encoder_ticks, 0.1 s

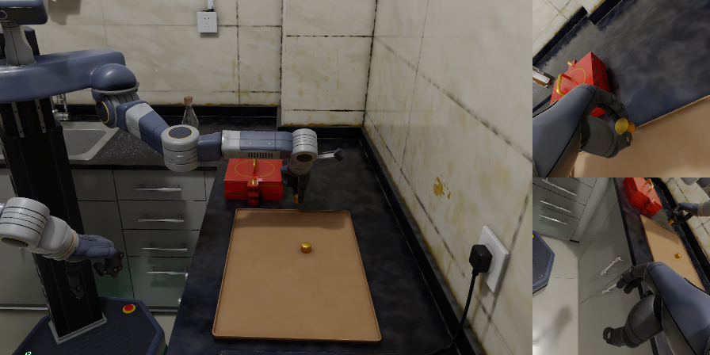R joints 22 80 -76 65 109 -84 -69, 510 -29 90, -1 0 -100, -34 94 0, 63, tips 15 8 124, 24 85 125, 7 85 125, -10 40 66, -21 39 60. L joints 12 84 84 41 -118 -92 95, 459 575 64, 0 0 -100, 84 -54 0, 18, tips 15 -35 124, 23 -67 125, 6 -69 125, -9 -41 57, -21 -41 52. Torso joints 489. Base. Camera 1284 -181 684, -71 54 -45, 61 79 0
2299,2956,1184,2784,3290,1087,1267,63,15,8,124,24,85,125,7,85,125,-10,40,66,-21,39,60,2181,2999,3000,2515,710,996,3124,18,15,-35,124,23,-67,125,6,-69,125,-9,-41,57,-21,-41,52,489,0,0,2048

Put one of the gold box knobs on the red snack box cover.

2299,2956,1184,2784,3291,1087,1268,63,15,8,124,24,85,125,7,85,125,-10,40,66,-21,39,60,2124,3014,2978,2659,706,963,3086,3,16,-45,121,23,-62,124,6,-64,123,-10,-42,57,-21,-41,52,489,0,0,2048
